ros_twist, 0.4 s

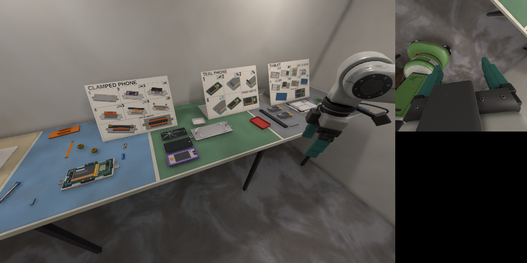R 480 -351 217, -1 0 -100, 37 -93 0, 85. Base. Head -44 40. Camera 503 136 539, 55 -53 -65, -69 -72 0

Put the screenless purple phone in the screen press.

twist: {linear: {x: 0.220, y: 0.129, z: -0.062}, angular: {x: -0.01, y: -0.01, z: 0.45}}
gripper: {position: 0.085}
cmd_vel: {linear: {x: 0.000, y: 0.000}, angular: {z: 0.000}}
head: {pan: 0.00, tilt: 0.00}
